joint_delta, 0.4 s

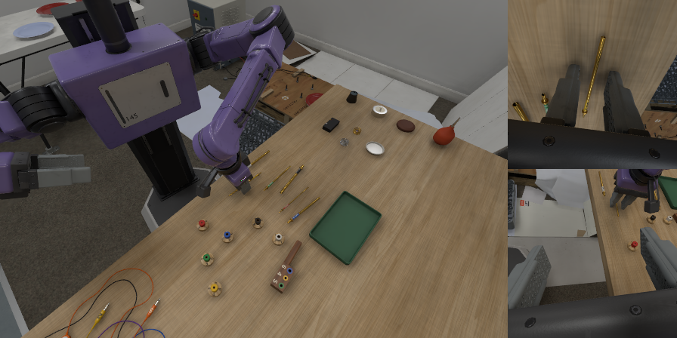R joints 141 97 65 128 122 83 -99, 362 -222 193, 11 88 -47, 90 11 41, 94. L joints 119 19 63 94 79 104 -54, 486 75 15, -2 26 -97, -100 -7 0, 28. Torso joints 616. Camera 807 -123 572, -49 37 -79, 60 80 0

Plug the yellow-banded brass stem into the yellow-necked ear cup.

R500498499499501498501500 L499501499500500499500494
